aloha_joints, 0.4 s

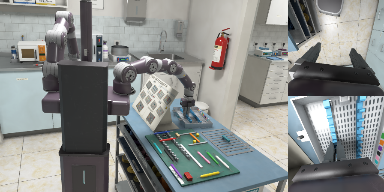R joints 58 79 7 47 1 46 114, 352 -649 29, 3 -1 -100, 12 -99 1, 11. L joints -7 17 24 113 0 26 7, 386 147 199, 0 0 -100, 0 100 0, 94. Torso joints 833. Base. Camera -1230 -185 776, 93 -9 -36, -7 -100 7
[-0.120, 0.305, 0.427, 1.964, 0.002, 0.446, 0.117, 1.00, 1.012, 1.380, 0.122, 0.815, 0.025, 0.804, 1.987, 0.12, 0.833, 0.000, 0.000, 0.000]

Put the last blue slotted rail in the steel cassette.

[-0.121, 0.306, 0.427, 1.963, 0.001, 0.447, 0.120, 1.00, 1.015, 1.418, 0.110, 0.781, 0.030, 0.814, 1.982, 0.00, 0.833, 0.000, 0.000, 0.000]
